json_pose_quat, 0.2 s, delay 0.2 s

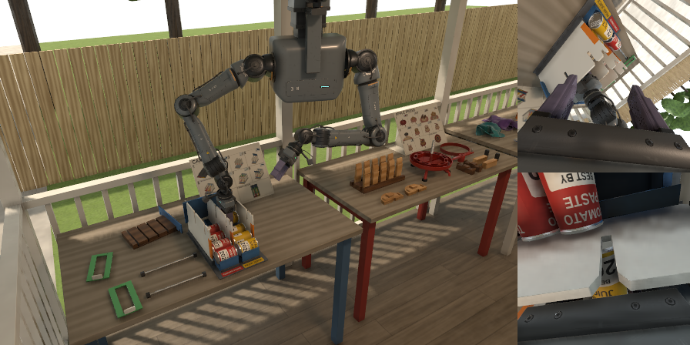R 256 -419 898, 0 0 -100, -92 -40 0, 53. L 284 -190 1121, 34 -64 -69, 74 -27 61, 74. Base. Camera 1746 -396 1872, -89 8 -44, 11 99 -4
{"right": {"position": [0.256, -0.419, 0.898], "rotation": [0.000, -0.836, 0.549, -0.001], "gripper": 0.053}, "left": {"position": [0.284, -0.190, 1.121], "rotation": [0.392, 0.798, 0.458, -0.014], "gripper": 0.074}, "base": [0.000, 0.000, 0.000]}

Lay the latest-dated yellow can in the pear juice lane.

{"right": {"position": [0.256, -0.419, 0.881], "rotation": [0.001, -0.836, 0.549, -0.002], "gripper": 0.068}, "left": {"rotation": [0.394, 0.797, 0.457, -0.014]}}
